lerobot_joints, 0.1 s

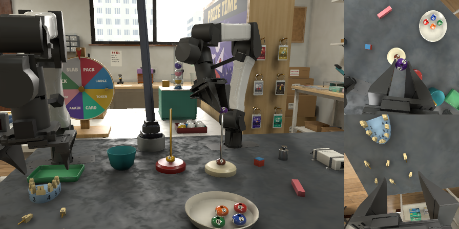R joints -1 26 74 81 87 4, 399 -295 115, -2 5 -100, 9 100 4, 75. L joints 60 -18 113 75 113 -107, 270 146 188, 42 5 -91, 25 -97 6, 27. Camera 961 -207 321, -94 28 -20, 28 96 0
{"right_j1.pos": -1.0, "right_j2.pos": 26.1, "right_j3.pos": 74.0, "right_j4.pos": 81.2, "right_j5.pos": 87.3, "right_j6.pos": 4.0, "right_grip.pos": 100, "left_j1.pos": 60.2, "left_j2.pos": -18.2, "left_j3.pos": 112.7, "left_j4.pos": 75.1, "left_j5.pos": 113.0, "left_j6.pos": -107.0, "left_grip.pos": 36}

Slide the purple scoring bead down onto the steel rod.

{"right_j1.pos": -1.0, "right_j2.pos": 26.1, "right_j3.pos": 74.0, "right_j4.pos": 81.2, "right_j5.pos": 87.3, "right_j6.pos": 4.0, "right_grip.pos": 100, "left_j1.pos": 60.1, "left_j2.pos": -18.3, "left_j3.pos": 113.9, "left_j4.pos": 73.9, "left_j5.pos": 113.0, "left_j6.pos": -107.0, "left_grip.pos": 31}
